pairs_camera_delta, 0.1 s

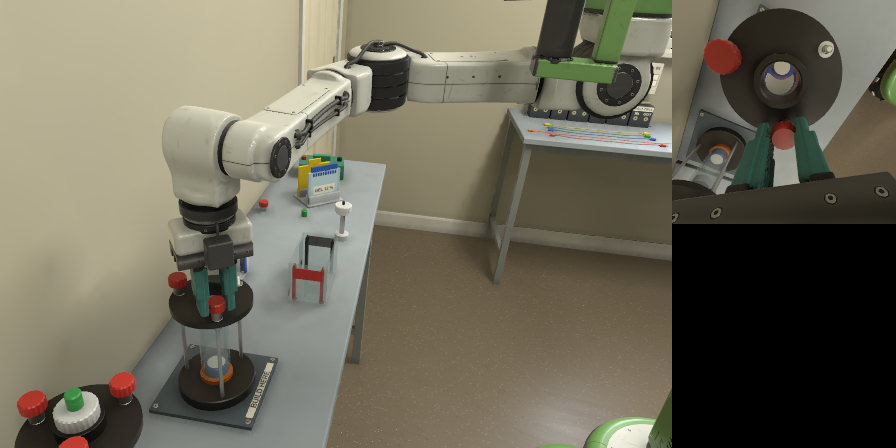R -163 104 683, -5 88 47, 89 -17 43, 24. Base. Camera 619, 5 -88 -46

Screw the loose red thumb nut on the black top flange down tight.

position x=-1 y=-1 z=+0 rotation rx=-2.1 ry=+26.3 rz=+14.3 grip=-8 | base forward=+0 left=+0 turn_left=+0.0
